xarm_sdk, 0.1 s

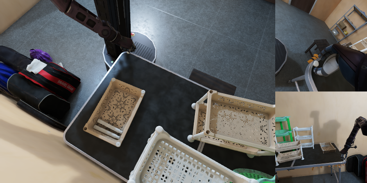R 186 -316 733, 5 3 -100, 87 50 5, 34, tips 12 16 104, 20 63 105, 5 62 106, -8 34 55, -18 33 50. Camera 506 -802 1475, -18 35 -92, 88 48 1
arm.set_servo_cartesian([186.0, -316.1, 733.1, 176.9, -0.1, 119.9])
arm.set_gripper_position(357)
arm.move_thumb(12.5, 16.1, 104.4)
arm.move_index(20.1, 62.6, 105.1)
arm.move_middle(5.3, 62.4, 105.5)
arm.move_ring(-8.4, 33.7, 55.2)
arm.move_little(-17.6, 32.8, 50.2)

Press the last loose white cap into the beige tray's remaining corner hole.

arm.set_servo_cartesian([186.8, -315.5, 726.5, 176.8, -0.1, 120.0])
arm.set_gripper_position(362)
arm.move_thumb(12.3, 16.2, 104.4)
arm.move_index(20.6, 62.1, 105.6)
arm.move_middle(5.7, 63.4, 105.1)
arm.move_ring(-8.4, 33.6, 55.2)
arm.move_little(-17.4, 32.9, 50.3)
